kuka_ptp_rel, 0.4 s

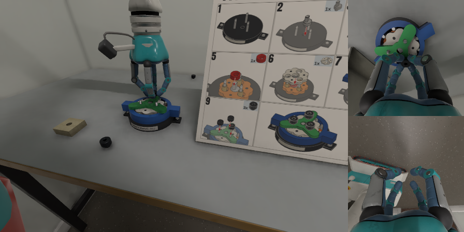R joints -12 51 -100 75 -41 -33 -24, -155 -412 451, -1 0 -100, -89 45 1, 30, tips 0 -22 123, 21 0 123, 0 22 123, -21 0 123. L joints 68 71 -69 125 -95 83 -167, 374 269 885, 0 0 -100, -57 82 0, 14, tips 0 14 123, 14 0 122, 0 -14 123, -13 0 123. Torso joints 410. Base. Head 34 34. Camera 150 50 1020, 68 47 -57, 56 -83 0

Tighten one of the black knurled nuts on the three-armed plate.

R: PTP_REL {A1 -0.03, A2 -0.25, A3 0.06, A4 -0.45, A5 -0.10, A6 0.20, A7 0.15}
L: PTP_REL {A1 -0.12, A2 -0.10, A3 0.19, A4 -0.03, A5 0.00, A6 0.25, A7 24.21}
L: GRIP(16.9)
L: SET_thumb({thumb_x 0.0, thumb_y 14.4, thumb_z 6.3})
L: SET_index({index_x 17.9, index_y 0.0, index_z 8.3})
L: SET_middle({middle_x 0.0, middle_y -20.4, middle_z 10.5})
L: SET_ring({ring_x -19.8, ring_y 0.0, ring_z 10.5})
SET_torso({t1 1.4})
